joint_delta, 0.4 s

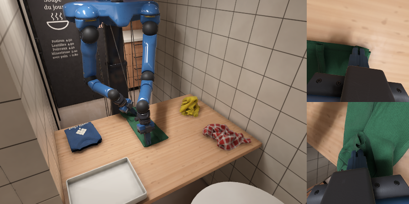R joints -15 -23 119 35 -80 -11, 309 -26 35, 11 61 -79, 45 -73 -50, 3. L joints -32 32 59 -10 -75 33, 607 -71 24, 31 0 -95, 0 -100 0, 3. Torso joints 698. Base. Camera 1377 -459 829, -75 41 -52, 47 88 1

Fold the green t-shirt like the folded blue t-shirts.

R481503499495509517529 L505493512502496494529 B500500500
